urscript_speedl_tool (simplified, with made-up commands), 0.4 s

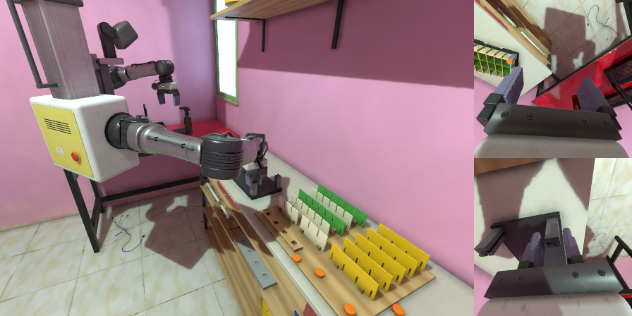R 66 476 809, -1 100 0, -90 0 -43, 34. L -364 220 1209, 0 100 0, -88 0 48, 94. Base. Camera 557, 0 41 91, 100 1 0

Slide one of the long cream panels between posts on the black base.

right: speedl(in_tool([0.093, -0.038, -0.133, 0.00, 0.00, 0.00]), a=5)
right: rq_move(183)
left: speedl(in_tool([0.000, 0.000, 0.000, 0.00, 0.00, 0.00]), a=5)
left: rq_move(0)
set_base([0.000, 0.000, 0.000])
